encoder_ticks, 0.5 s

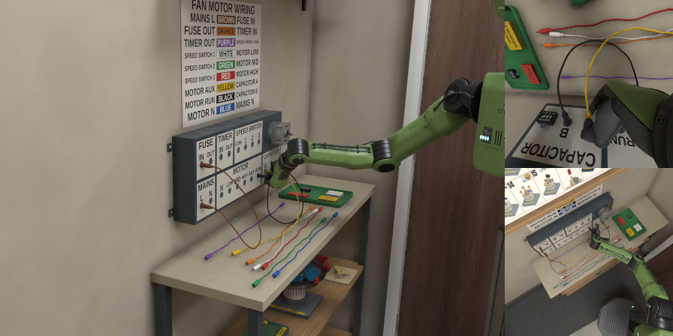R joints 15 48 78 -78 -103, 460 -681 157, 15 -99 -8, 8 9 -99, 2, tips 17 32 106, 19 55 108, 7 43 74, -10 40 66. Torso joints 786. Base. Camera 1075 1006 647, -30 -92 -25, -95 30 2
2224,2590,2934,1157,875,2,17,32,106,19,55,108,7,43,74,-10,40,66,786,0,0,2048

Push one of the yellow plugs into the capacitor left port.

2236,2586,2918,1165,866,0,20,55,94,23,37,94,7,43,69,-10,40,61,786,0,0,2048
